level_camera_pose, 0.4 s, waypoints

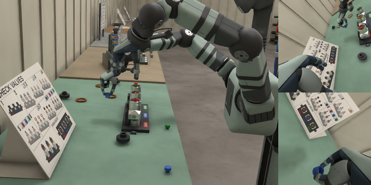R -117 433 1396, -1 100 1, -96 0 -28, 8, tips 13 24 104, 13 53 105, 6 37 56, -8 35 50. L -26 232 955, 1 100 0, 75 -1 -66, 66, tips 13 0 105, 20 -79 106, 5 -78 106, -8 -34 55. Base. Camera 547, 2 29 96, 100 -5 0
R471608599499600501404500472008t500500500i500500500m500500500r500500500 L493558489501600500575499434066t500500500i500500500m500500500r500500500 B500500500

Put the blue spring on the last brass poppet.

R500591600500600501404500472000t501507498i501493498 L493558489501600499575499434066
